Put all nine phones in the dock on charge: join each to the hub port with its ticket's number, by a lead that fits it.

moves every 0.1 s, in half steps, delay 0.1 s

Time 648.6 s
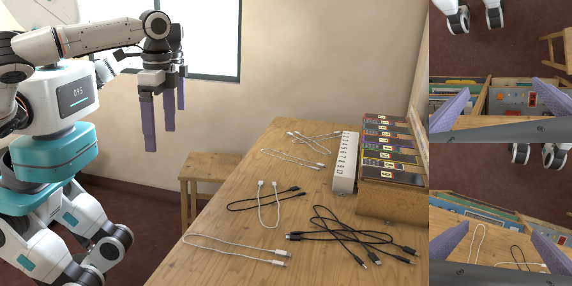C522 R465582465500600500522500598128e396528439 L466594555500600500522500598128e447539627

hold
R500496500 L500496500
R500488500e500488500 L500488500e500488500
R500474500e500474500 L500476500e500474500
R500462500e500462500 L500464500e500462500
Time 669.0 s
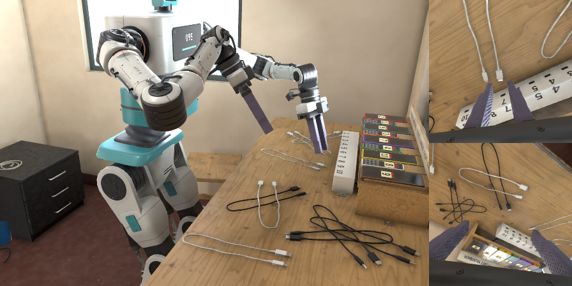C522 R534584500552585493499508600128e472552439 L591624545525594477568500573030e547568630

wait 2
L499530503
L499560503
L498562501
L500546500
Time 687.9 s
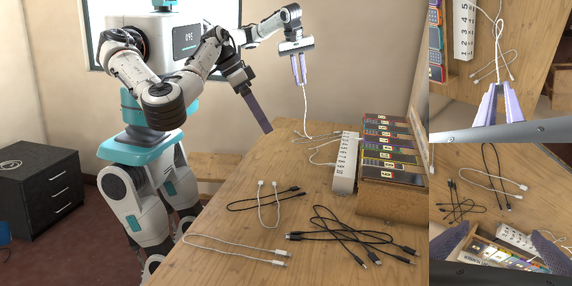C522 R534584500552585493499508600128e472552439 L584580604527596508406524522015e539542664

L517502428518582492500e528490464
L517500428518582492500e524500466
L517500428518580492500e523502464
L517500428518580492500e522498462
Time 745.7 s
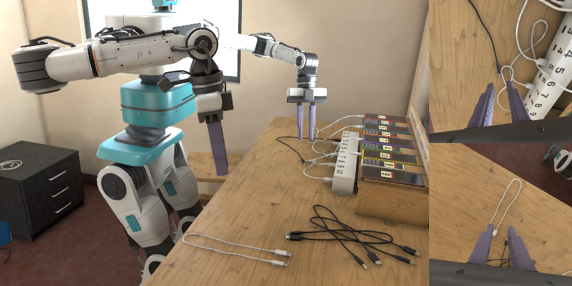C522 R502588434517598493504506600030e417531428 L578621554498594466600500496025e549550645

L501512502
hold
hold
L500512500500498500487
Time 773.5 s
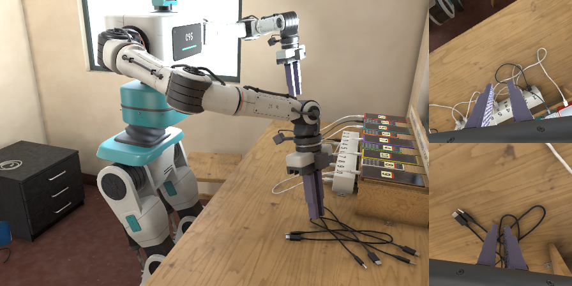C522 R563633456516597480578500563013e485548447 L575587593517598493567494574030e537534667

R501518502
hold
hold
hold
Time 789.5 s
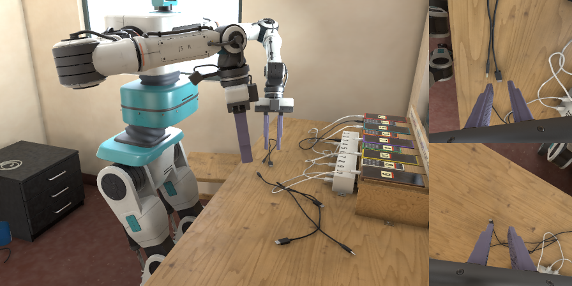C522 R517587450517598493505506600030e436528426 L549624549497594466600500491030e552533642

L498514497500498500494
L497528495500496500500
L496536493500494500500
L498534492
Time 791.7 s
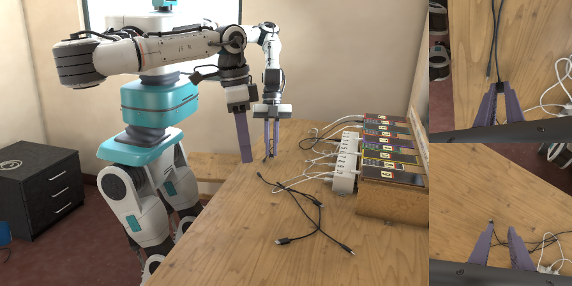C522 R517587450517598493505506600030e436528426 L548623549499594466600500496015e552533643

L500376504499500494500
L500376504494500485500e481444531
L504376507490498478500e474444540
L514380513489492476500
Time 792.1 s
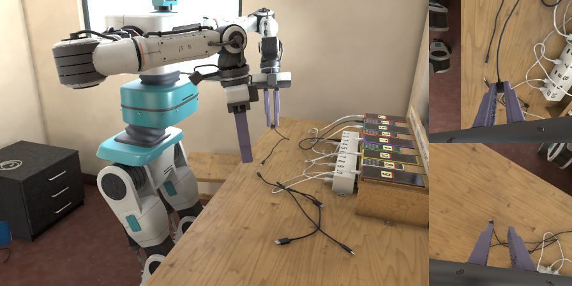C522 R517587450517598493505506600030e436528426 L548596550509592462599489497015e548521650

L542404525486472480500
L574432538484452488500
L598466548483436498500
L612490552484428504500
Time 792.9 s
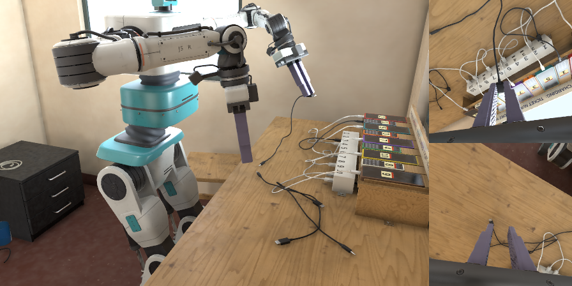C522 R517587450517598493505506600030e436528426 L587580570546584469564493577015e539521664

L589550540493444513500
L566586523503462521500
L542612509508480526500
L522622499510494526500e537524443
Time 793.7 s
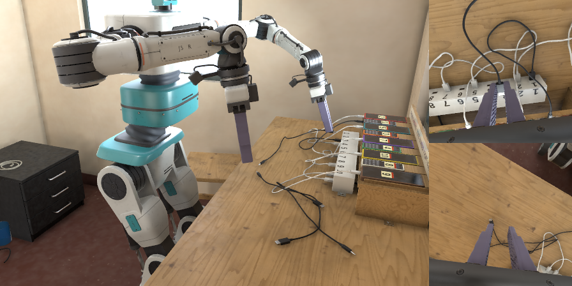C522 R517587450517598493505506600030e436528426 L606621576531594488537500593015e551533646

L514560504
L511548499
L506528499500500500500
hold
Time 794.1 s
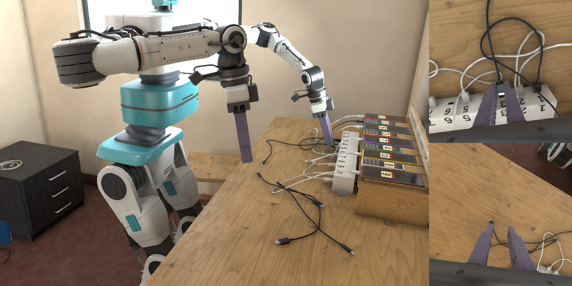C522 R517587450517598493505506600030e436528426 L609632576532594488537500593015e551538644

hold
hold
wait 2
L506500494
L515500489
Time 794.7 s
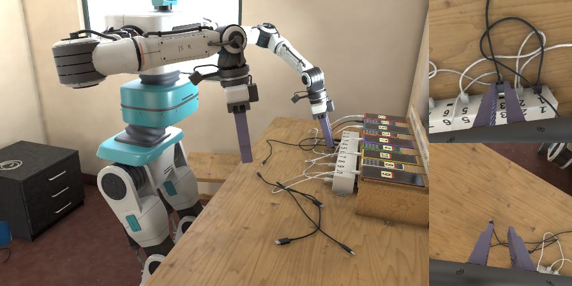C522 R517587450517598493505506600030e436528426 L609631576532594487537500593015e552538643

L517500490
L517500493e506498485
L517498493499500498500e506496485
L522498490497500495500
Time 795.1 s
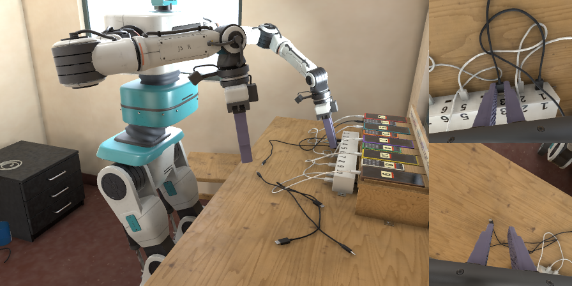C522 R517587450517598493505506600030e436527426 L611632575531594488537500593015e553538640

L528500489
L530498488496500493500
L530498488
L523498492
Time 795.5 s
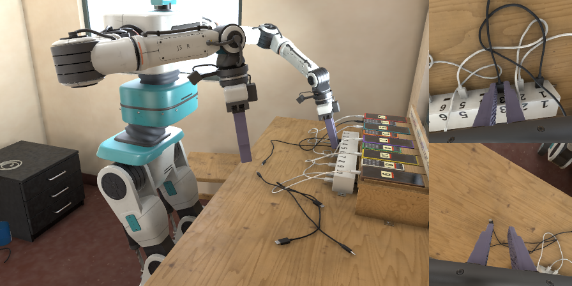C522 R517587450517598493505506600030e436527426 L613632574531594488537500593015e553538639

L511498496497500495500
L503498498498500497500
L502498499499500498500
R500500500
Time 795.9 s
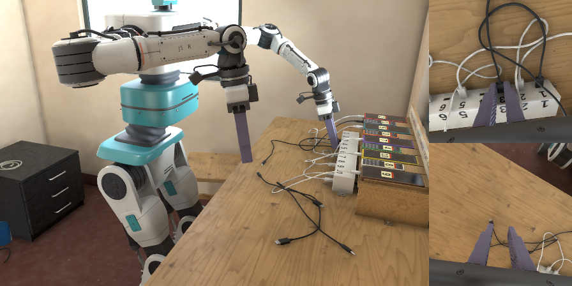C522 R517587450517598493505506600030e436527426 L613632574531594487537500593015e553538640

L502498499
hold
L502498499500500500510
hold
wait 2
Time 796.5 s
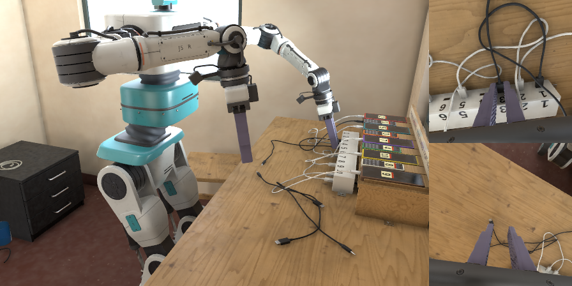C522 R517587450517598493505506600030e436527426 L613631574531594487537500593025e553538640

L498496501
L495468503
L492434502
Re500502500 L485406502500504500500e490454526
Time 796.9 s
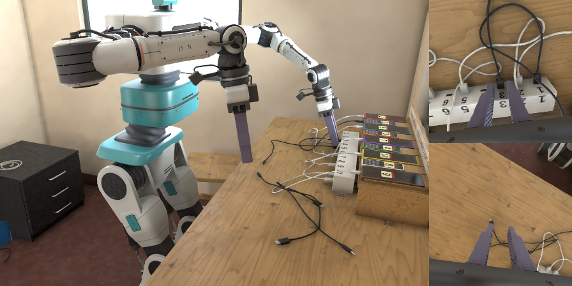C522 R517587450517598493505506600030e436527426 L612624574532594487537500593025e552535642

L475394500500510500500e487448530
L447406491501530497500
L417430483503552496500
L396460474504568500500
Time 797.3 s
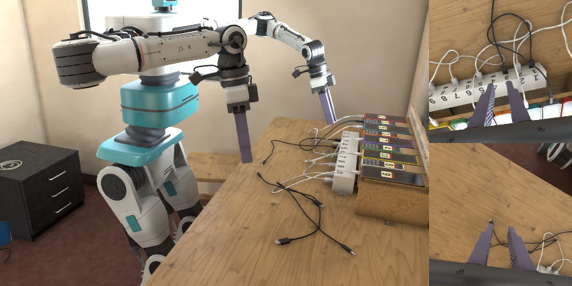C522 R517587450517598493505506600030e436528426 L601604573530593481557498582025e548526651

L385482466508576502500
L381492464511580503500e494492510
L379494465513580502500e501488497
L379494465512580500500e507488484
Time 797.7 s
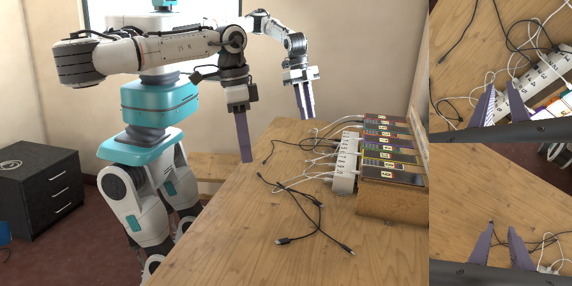C522 R517587450517598493505506600030e436527426 L576601565516595474593494537025e546524654

L382494465513580499500e513488474
L382494465515580498500e519484457
L386498468513576499500e521486452
L415514475511556503500
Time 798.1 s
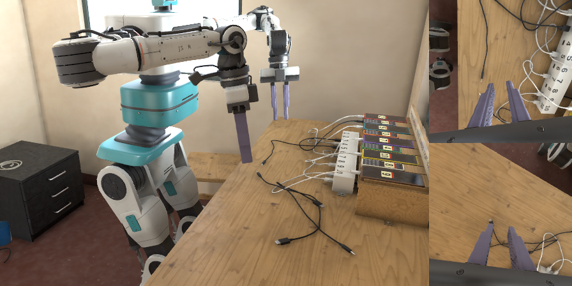C522 R517588450517598493505506600030e436528426 L550600558503598479597492478025e550521646

L450528485507534505500
L478524494503516505500
hold
L500500500
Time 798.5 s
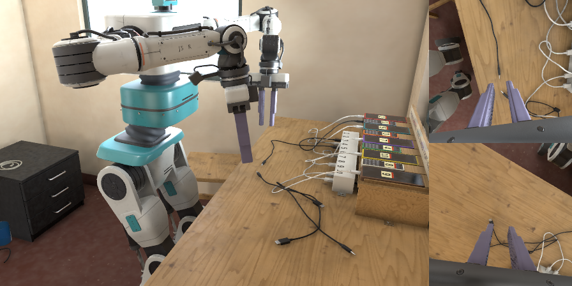C522 R517587450517598493505506600030e436527426 L543604556498598482592495462025e552523641

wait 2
L500500500
L498520497497500504500
L499554489492502511500
L498586485486504515500
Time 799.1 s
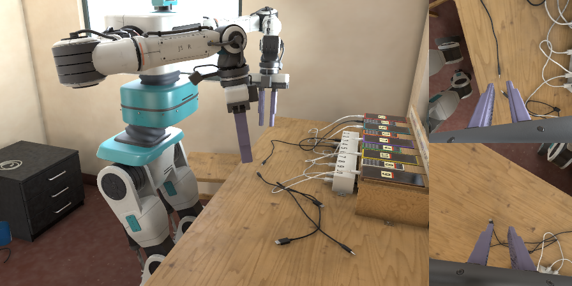C522 R517587450517598493505506600030e436527426 L543607555495598481593497462025e552526641

L497604483480506514500e499562510
L498600488483504507500
L501580493490502503500
L498560497
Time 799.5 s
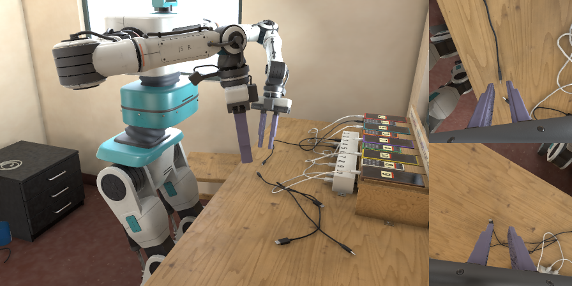C522 R517587450517598493505506600030e436528426 L543628552486594470591500459025e552539642

L500546500
L500528500
L500512500
hold
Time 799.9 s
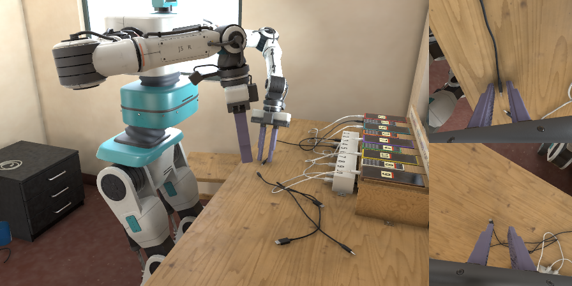C522 R517587450517598493505506600030e436528426 L543636552486594469591501459025e552542641

hold
hold
L500500500500500500475
hold
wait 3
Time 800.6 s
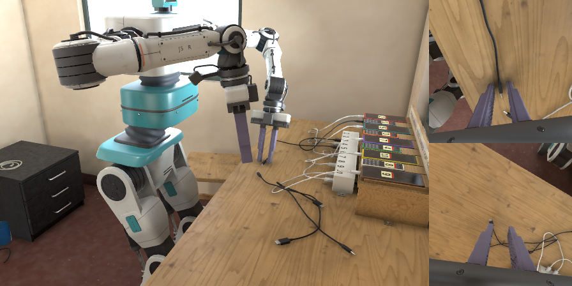C522 R517587450517598493505506600030e436528426 L543637552486594469591500459007e552542641

hold
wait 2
L501482502
L502448503
L503414505e495452524
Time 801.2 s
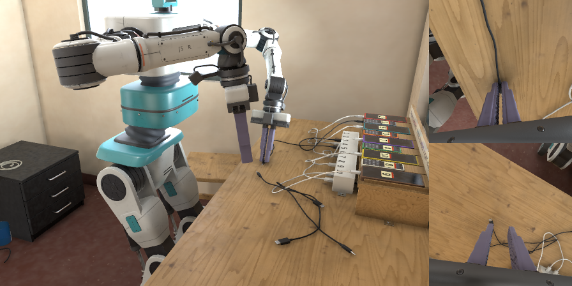C522 R517588450517598493505506600030e436528426 L543634552486594469591500459007e552540643

L505390509
L522386511499488498500
L549398514497468495500
L581428517497448495500
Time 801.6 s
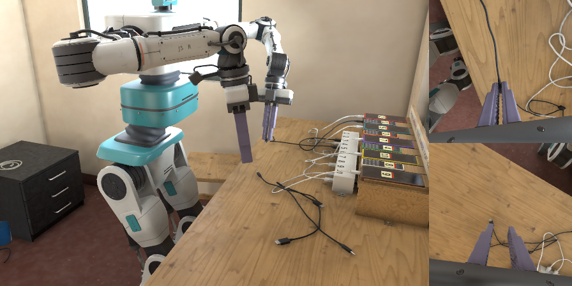C522 R517588450517598493505506600030e436528426 L547611554490594467594498466007e548529650

L608468520496430497500e485484527
L624492520496420500500e492494514
L626500521496416500500e498496501
L626502521497416499500e507498487
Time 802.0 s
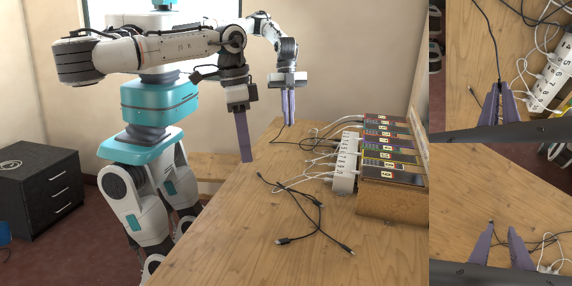C522 R517588450517598493505506600030e436528426 L570604558509593465598497519007e546527654

L625500519497416499500e516496471
L625502519498416501500e520496461
L625502519498418501500e523498451
L616508515498428501500e526506440
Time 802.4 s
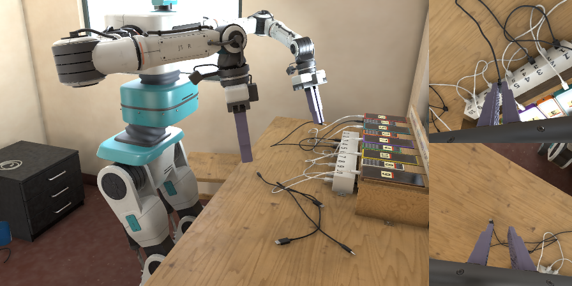C522 R517588450517598493505506600030e436528426 L598604563528593475568499573007e551527646

L600520506500444504500e525510433
L577532498502466503500e521516435
L554540490502486503500
L530534488
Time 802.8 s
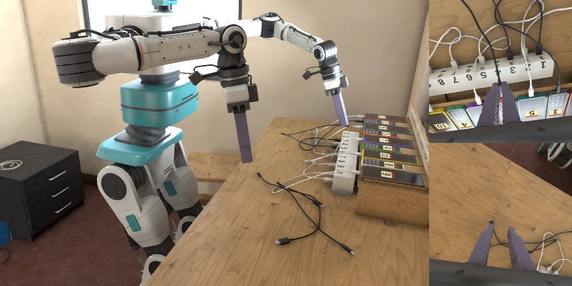C522 R517588450517598493505506600030e436528426 L618609564532594487538500593007e555530632

L512516493
hold
hold
L500500500
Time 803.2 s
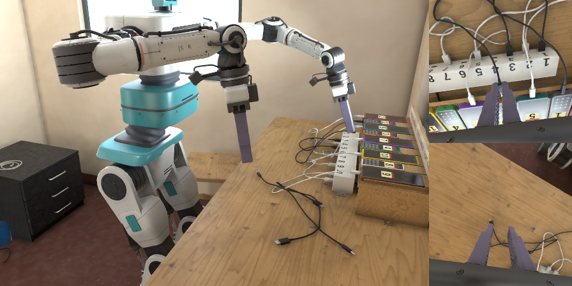C522 R517587450517598493505506600030e436528426 L620612563531594487538500593007e556531630

hold
L503500496
L510500494
L516500491500498500500
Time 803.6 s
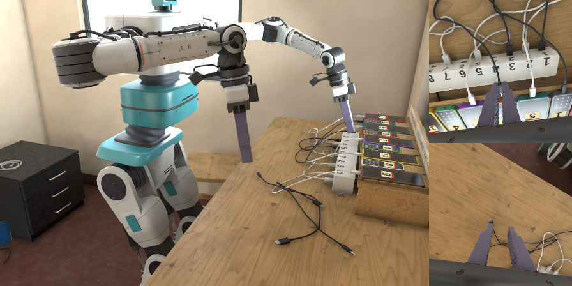C522 R517587450517598493505506600030e436528426 L621612562531594487538500593007e556532629

L516500491
L518502492
L525500491501500497500
L528500489500500496500
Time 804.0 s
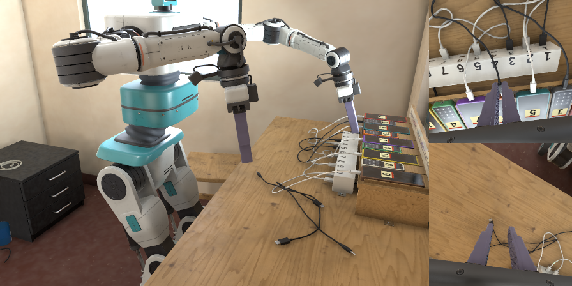C522 R517587450517598493505506600030e436528426 L625612561531594488537500593007e556533625

L526500490497500495500
L523500492
hold
L515500494
L506500499498500497500
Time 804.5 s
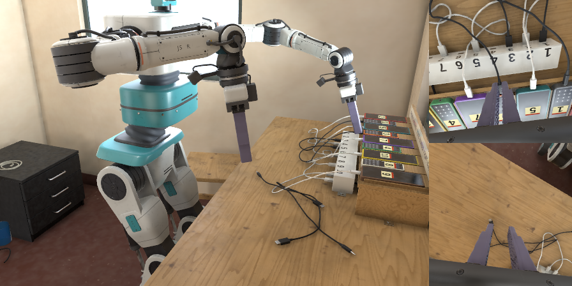C522 R516587450517598493505506600030e436528426 L626612560531594488537500593007e557533623

L502500499499500498500
L502500499
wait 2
L502500499500500500523
hold
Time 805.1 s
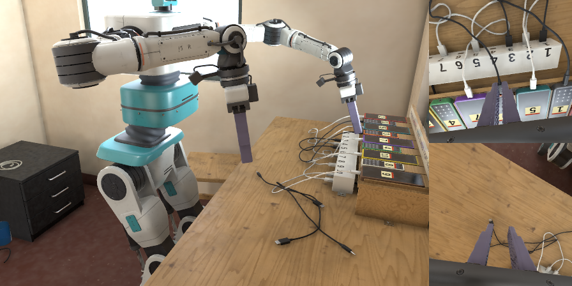C522 R517587450517598493505506600030e436528426 L626612560531594488537500593007e557533624

hold
hold
hold
hold
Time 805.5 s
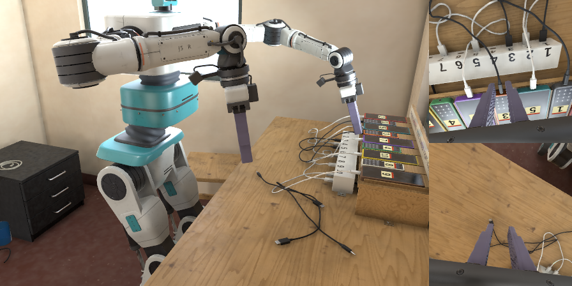C522 R517587450517598493505506600030e436528426 L626612560531594488537500593030e557533624

L496482500498500497500
L489452504498500492500e494468533
L470430519498504492500e488456557
L439430539498510497500e478456583
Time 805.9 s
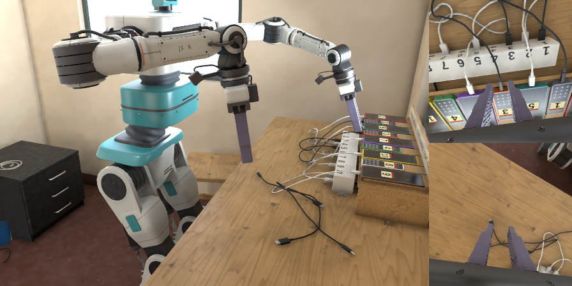C522 R517587450517598493505506600030e436527426 L624605561535593486537500593030e555528631

L417444556502516503500
L404462566508520509500
L398474567511522512500
L397480570512522514500
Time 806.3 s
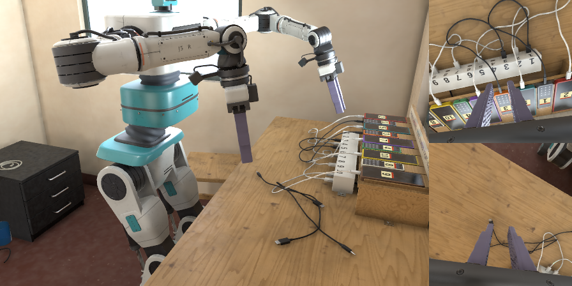C522 R517587450517598493505506600030e436528426 L606594573531594485549498587030e548523651

L397480570513520515500e457490570
L395478571515520514500e456488561
L406480565514520513500
L425484551512516509500
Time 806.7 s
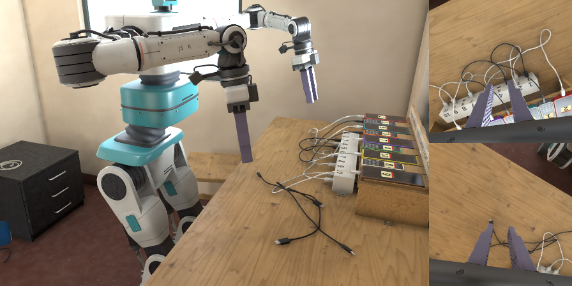C522 R517587450517598493505506600030e436528426 L584589588521597490562495579030e538522665

L451490535508510507500
L477498515
hold
hold
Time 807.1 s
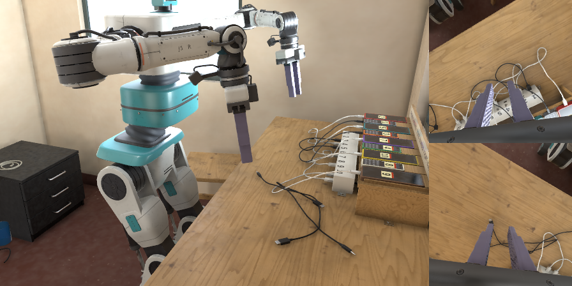C522 R517587450517598493505506600030e436528426 L575587594518598492567494574030e535522668

hold
B500500503
B497500510
B494500519
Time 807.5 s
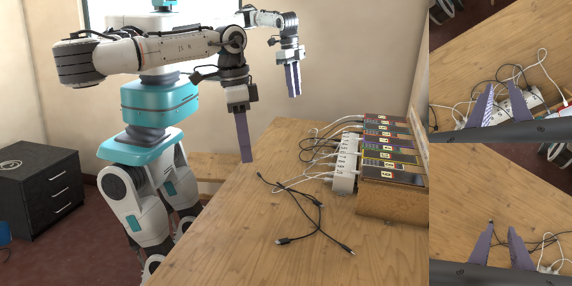C522 R518588450517598493504506600030e437528426 L575588594517598493566494575030e534522669

L499498503 B491500530
B488500540
R501500502 B485499549
R501500502 L498500501 B482499557
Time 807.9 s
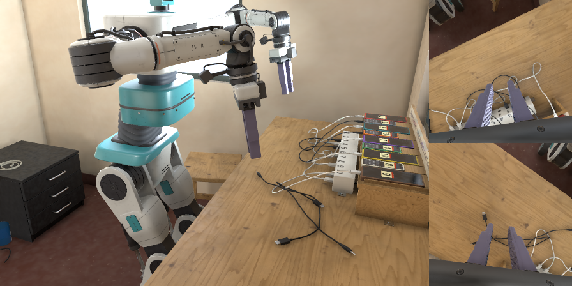C522 R525588460518598495494506600030e449528428 L567587609518598495558494581030e516522680

L498500501 B480499564
R501500502500498500500 B478499570
B477498574
B477498577
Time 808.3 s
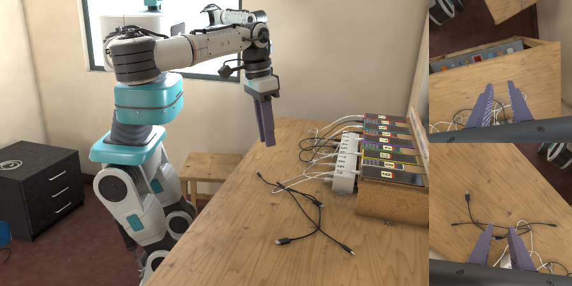C522 R535588481518598499473506596030e468528435 L547588635519598498541494591030e481522696

B476498579
L500500500 B476498579
B476498578
B477499575
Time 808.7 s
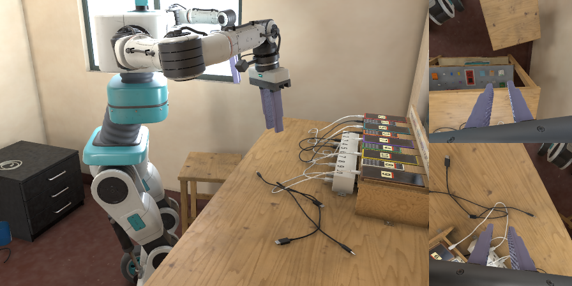C522 R542588508518598503451506587030e489528447 L517588660519598503518494598030e438522703

L500500500 B478499571
B480499566
B482499560
L502500499501500502500 B484499552
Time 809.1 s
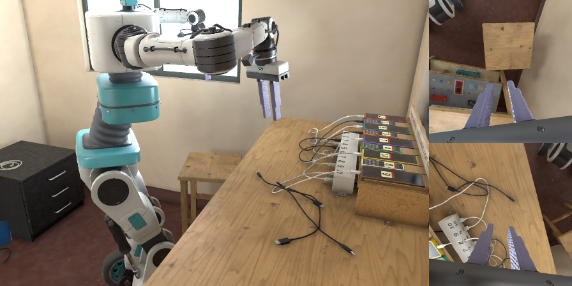C522 R543588532517598507434506575030e503528461 L486588676518598506497494600030e401522702

L502500499 B487499543
R501500497 B490499534
R501500497 L502500499 B493500524
B496500514
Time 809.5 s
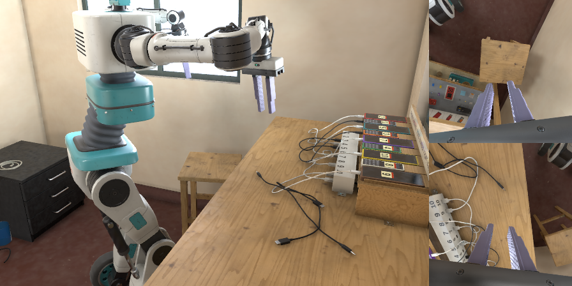C522 R541588546516598509425506566030e509528469 L467587682516598509484494599030e383522697

R499500498500502500500 L502500499 B501500505
B513500500
B529500499
B543500500
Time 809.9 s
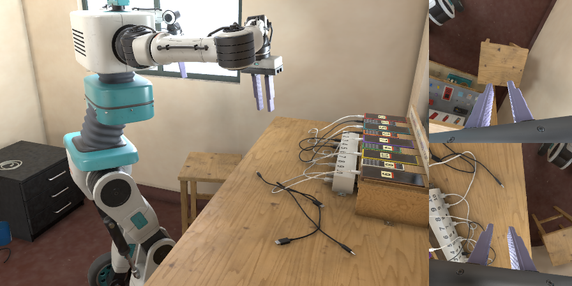C522 R543587549516598509425506565030e515528472 L467587684516598509483494598030e387522700

B550500500
B550500500
L500500500 B542500500
B528500500
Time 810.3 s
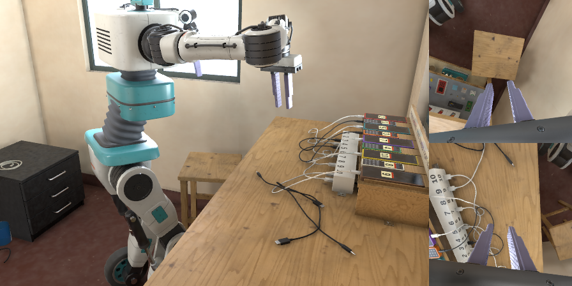C522 R563588560516598509425506565030e533528483 L486588694516598509483494598030e405522710

B512500500
hold
B499500500
B501500500
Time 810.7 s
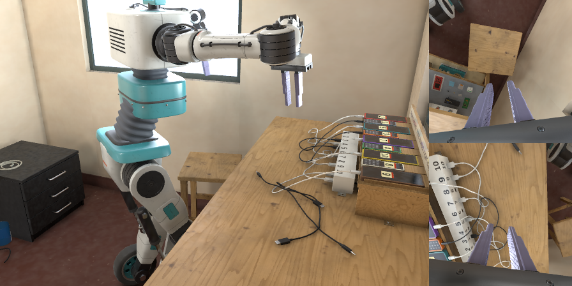C522 R567587562516598509425506565030e536528484 L491587697516598509483494598030e408522712

B503500500
B505500500
B506500500
B507500500
